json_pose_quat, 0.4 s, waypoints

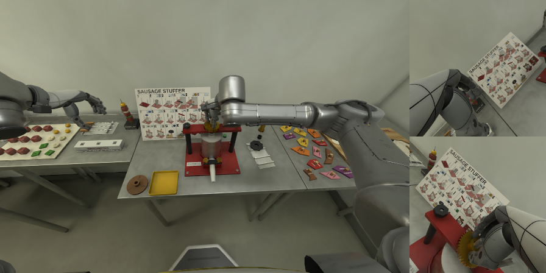R 614 -60 229, 1 0 -100, 97 25 1, 26, tips 15 28 134, 26 69 135, 6 70 135, -11 46 60. L 558 379 314, 17 -5 -98, -95 26 -17, 60, tips 12 -13 134, 25 -89 135, 7 -89 136, -11 -90 132. Base. Head -3 46. Camera 135 -3 637, 69 -4 -72, -5 -100 0
{"right": {"position": [0.614, -0.060, 0.229], "rotation": [0.002, 0.612, 0.791, 0.004], "gripper": 0.026, "thumb": [0.015, 0.028, 0.134], "index": [0.026, 0.069, 0.135], "middle": [0.006, 0.070, 0.135], "ring": [-0.011, 0.046, 0.060]}, "left": {"position": [0.558, 0.379, 0.314], "rotation": [0.052, -0.605, 0.791, -0.070], "gripper": 0.060, "thumb": [0.012, -0.013, 0.134], "index": [0.025, -0.089, 0.135], "middle": [0.007, -0.089, 0.136], "ring": [-0.011, -0.090, 0.132]}, "base": [0.000, 0.000, 0.000], "head": [-0.054, 0.803]}

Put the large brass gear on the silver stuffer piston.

{"right": {"position": [0.614, -0.060, 0.228], "gripper": 0.056, "thumb": [0.012, 0.011, 0.133], "index": [0.026, 0.084, 0.135], "middle": [0.006, 0.085, 0.135], "ring": [-0.011, 0.043, 0.070]}, "left": {"position": [0.558, 0.380, 0.314], "thumb": [0.012, -0.012, 0.134], "middle": [0.007, -0.090, 0.135]}}
